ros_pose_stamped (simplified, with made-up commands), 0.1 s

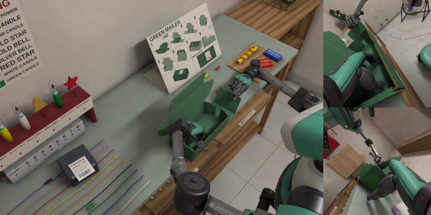R 427 -411 62, 18 80 -57, -4 59 81, 92, tips 15 -7 124, 24 101 126, 6 100 125, -9 41 66, -22 39 59. L 488 -129 17, 1 0 -100, 22 97 0, 55, tips 14 -12 124, 24 -83 125, 6 -80 125, -10 -41 65, -21 -39 58. Base. Camera 221 587 1142, 33 -55 -76, -86 -51 0
right_pose: {position: {x: 0.4275, y: -0.4107, z: 0.0615}, orientation: {x: 0.025, y: 0.887, z: 0.453, w: 0.089}}
right_gripper: {position: 0.0918}
right_thumb: {thumb_x: 0.0147, thumb_y: -0.0066, thumb_z: 0.1242}
right_index: {index_x: 0.0236, index_y: 0.1006, index_z: 0.1257}
right_middle: {middle_x: 0.0059, middle_y: 0.0999, middle_z: 0.1250}
right_ring: {ring_x: -0.0095, ring_y: 0.0405, ring_z: 0.0662}
right_little: {little_x: -0.0216, little_y: 0.0389, little_z: 0.0593}
left_pose: {position: {x: 0.4880, y: -0.1285, z: 0.0168}, orientation: {x: 0.113, y: 0.994, z: -0.001, w: 0.004}}
left_gripper: {position: 0.0552}
left_thumb: {thumb_x: 0.0140, thumb_y: -0.0117, thumb_z: 0.1238}
left_index: {index_x: 0.0237, index_y: -0.0834, index_z: 0.1249}
left_middle: {middle_x: 0.0060, middle_y: -0.0803, middle_z: 0.1247}
left_ring: {ring_x: -0.0098, ring_y: -0.0409, ring_z: 0.0645}
left_little: {little_x: -0.0214, little_y: -0.0393, little_z: 0.0584}
base: {forward: 0.0000, left: 0.0000, turn_left: 0.000}

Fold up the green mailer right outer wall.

right_pose: {position: {x: 0.4319, y: -0.3995, z: 0.0596}, orientation: {x: 0.027, y: 0.887, z: 0.453, w: 0.084}}
right_gripper: {position: 0.0960}
right_thumb: {thumb_x: 0.0147, thumb_y: -0.0121, thumb_z: 0.1233}
right_index: {index_x: 0.0236, index_y: 0.1056, index_z: 0.1247}
right_middle: {middle_x: 0.0059, middle_y: 0.1059, middle_z: 0.1250}
right_ring: {ring_x: -0.0095, ring_y: 0.0405, ring_z: 0.0663}
right_little: {little_x: -0.0215, little_y: 0.0389, little_z: 0.0593}
left_pose: {position: {x: 0.4873, y: -0.1253, z: 0.0036}, orientation: {x: 0.115, y: 0.993, z: 0.003, w: 0.002}}
left_gripper: {position: 0.0540}
left_thumb: {thumb_x: 0.0149, thumb_y: -0.0129, thumb_z: 0.1244}
left_index: {index_x: 0.0237, index_y: -0.0813, index_z: 0.1251}
left_middle: {middle_x: 0.0060, middle_y: -0.0817, middle_z: 0.1247}
left_ring: {ring_x: -0.0098, ring_y: -0.0410, ring_z: 0.0641}
left_little: {little_x: -0.0212, little_y: -0.0393, little_z: 0.0584}
base: {forward: 0.0000, left: 0.0001, turn_left: 0.000}
